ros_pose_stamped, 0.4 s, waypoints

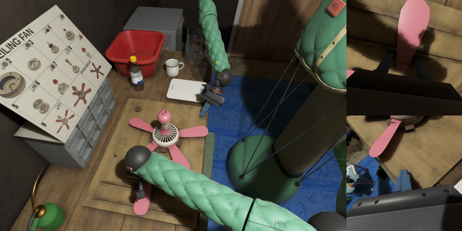R 549 -30 27, 52 48 -70, 68 -73 0, 0. L 835 305 28, 0 0 -100, 96 -26 0, 58. Camera 745 593 792, -5 -63 -77, -100 9 -1
right_pose: {position: {x: 0.5487, y: -0.0296, z: 0.0274}, orientation: {x: -0.858, y: -0.339, z: -0.358, w: 0.140}}
right_gripper: {position: 0.0000}
left_pose: {position: {x: 0.8348, y: 0.3048, z: 0.0284}, orientation: {x: -0.795, y: -0.607, z: 0.001, w: 0.000}}
left_gripper: {position: 0.0575}

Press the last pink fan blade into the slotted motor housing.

right_pose: {position: {x: 0.5483, y: -0.0298, z: 0.0142}, orientation: {x: -0.863, y: -0.340, z: -0.347, w: 0.136}}
left_pose: {position: {x: 0.8351, y: 0.3038, z: 0.0283}, orientation: {x: -0.795, y: -0.607, z: 0.001, w: 0.000}}
left_gripper: {position: 0.0057}
